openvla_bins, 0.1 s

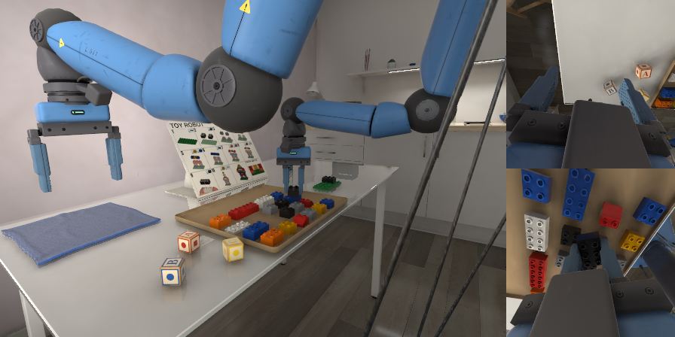R 119 59 806, 2 98 17, 98 1 -19, 30. L -287 15 464, 3 98 19, 71 -15 69, 94. Base. Camera 276, -3 -98 -19

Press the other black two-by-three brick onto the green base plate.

137 124 144 128 110 125 4 128 128 128 128 128 128 255 128 128 128
